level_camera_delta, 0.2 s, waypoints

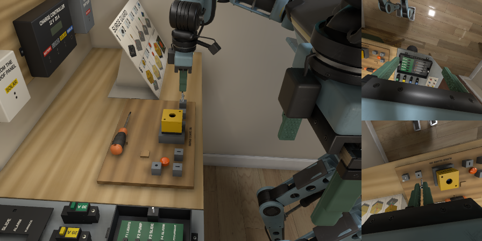R 17 434 720, -1 100 0, -5 0 -100, 8. L 143 227 210, 0 100 0, -1 0 -100, 110. Base. Camera 578, 1 62 79, 100 -2 0

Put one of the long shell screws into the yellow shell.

R496476471500500500492 L500500500 B500500500
